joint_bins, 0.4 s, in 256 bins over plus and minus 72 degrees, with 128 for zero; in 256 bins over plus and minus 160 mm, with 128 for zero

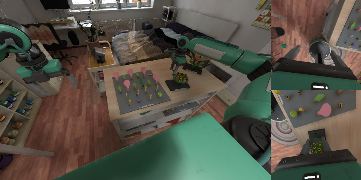R joints 90 75 -88 100 91 -91 -55, 549 -490 1024, 0 0 -100, 98 -18 0, 39. L joints 103 46 -84 115 -75 100 -109, 502 192 1143, 0 0 -100, 0 -100 0, 110. Torso joints 655. Base. Camera 137 -20 1444, 60 -24 -76, -36 -93 1

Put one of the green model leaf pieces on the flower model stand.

126 128 128 128 127 130 128 68 128 128 128 128 128 128 128 255 128 128 128 128
